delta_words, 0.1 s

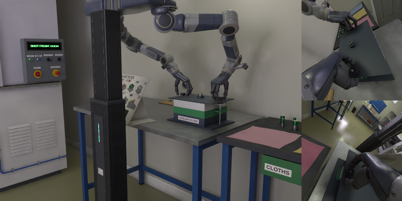R 379 249 1498, 0 100 0, -84 0 -53, 45, tips 15 17 124, 24 77 125, 7 77 125, -10 40 66, -21 39 59. L 194 254 1695, 0 100 0, -89 0 46, 46, tips 15 -16 124, 24 -78 125, 6 -77 125, -10 -40 66, -22 -39 59. Base. Camera 1270, 0 17 99, 100 1 0

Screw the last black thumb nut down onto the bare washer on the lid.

R near 1 ccw 1 close 1t500500500m500501500r500500499l500501499 L right 0 close 1t500500500i500500500m500500500r500500500l500500500
